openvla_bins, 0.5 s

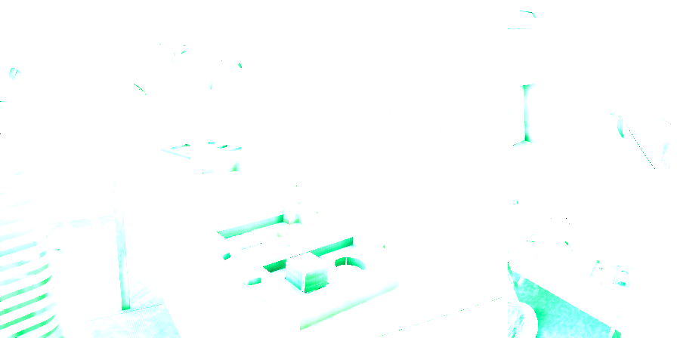R -45 -227 1349, 44 89 -6, 59 -24 77, 51, tips 15 2 125, 15 92 126, 6 43 74, -10 41 66, -21 39 60. Base. Camera 495, 2 -95 -31

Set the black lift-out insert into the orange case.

128 127 130 128 128 128 136 128 128 128 128 128 128 128 128 128 128 128 128 128 128 128 135 183 166
